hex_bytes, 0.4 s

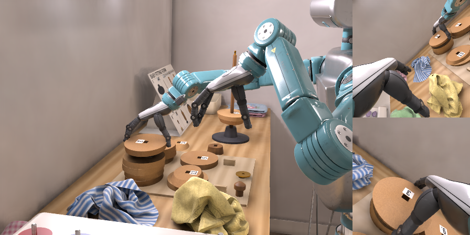R -83 393 1265, -7 98 -17, -98 -4 20, 96, tips 16 -22 117, 22 116 118, 4 111 121. L 112 237 939, 0 100 0, 98 0 -22, 96, tips 15 12 123, 21 -106 124, 4 -106 125. Base. Camera 1289, 1 24 97, 100 -2 0

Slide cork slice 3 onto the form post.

5506BD4DF8207F775B000800800800800800800800800800800800800800800800000800800800800800800800800800800800800
